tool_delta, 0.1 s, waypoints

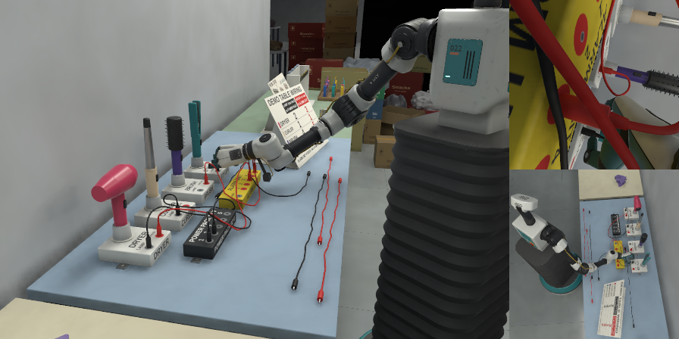R -131 522 1471, -49 47 74, -85 -4 -53, 10, tips 17 30 107, 17 65 108, 6 44 67, -10 42 59, -22 41 53. Base. Camera 1379, 0 34 94, 100 0 0

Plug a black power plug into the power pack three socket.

R499497490500500500501t500500500i500500500m500500504r500499504l501499503 B500500500
